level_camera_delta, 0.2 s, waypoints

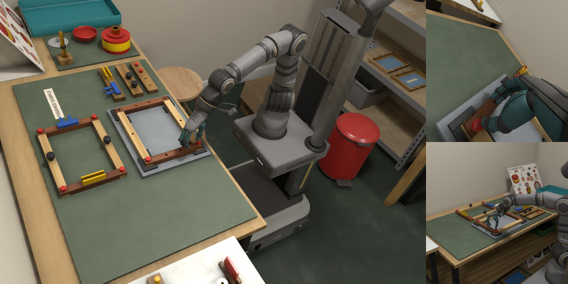R 49 913 893, 0 100 0, -73 0 -68, 34, tips 12 16 105, 20 62 105, 6 63 105. Base. Camera 985, 9 71 70, 99 -13 0

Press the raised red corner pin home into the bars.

R500520500500500499499t500500500i500500500m500500500 B499500500
